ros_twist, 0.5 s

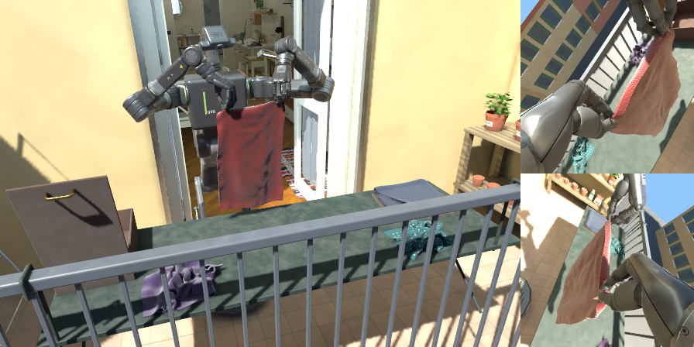R 406 -20 1264, 0 -1 -100, 25 97 -1, 2, tips 14 38 125, 17 53 126, 4 56 124, -12 46 120, -28 49 109. L 403 195 1264, 0 0 -100, -87 49 0, 0, tips 14 -37 125, 18 -53 126, 4 -52 126, -12 -47 122, -27 -49 109. Base. Camera 1815 -245 1623, -88 22 -42, 26 96 -4

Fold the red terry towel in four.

right_twist: {linear: {x: 0.000, y: 0.000, z: 0.000}, angular: {x: 0.00, y: 0.00, z: 0.00}}
right_gripper: {position: 0.000}
right_thumb: {thumb_x: 0.000, thumb_y: 0.000, thumb_z: 0.000}
right_index: {index_x: 0.000, index_y: 0.000, index_z: 0.000}
right_middle: {middle_x: 0.000, middle_y: 0.000, middle_z: 0.000}
right_ring: {ring_x: 0.000, ring_y: 0.000, ring_z: 0.000}
right_little: {little_x: 0.000, little_y: 0.000, little_z: 0.000}
left_twist: {linear: {x: 0.000, y: 0.000, z: 0.000}, angular: {x: 0.00, y: 0.00, z: 0.00}}
left_gripper: {position: 0.000}
left_thumb: {thumb_x: 0.000, thumb_y: 0.000, thumb_z: 0.000}
left_index: {index_x: 0.000, index_y: 0.000, index_z: 0.000}
left_middle: {middle_x: 0.000, middle_y: 0.000, middle_z: 0.000}
left_ring: {ring_x: 0.000, ring_y: 0.000, ring_z: 0.000}
left_little: {little_x: 0.000, little_y: 0.000, little_z: 0.000}
cmd_vel: {linear: {x: 0.000, y: 0.000}, angular: {z: 0.000}}
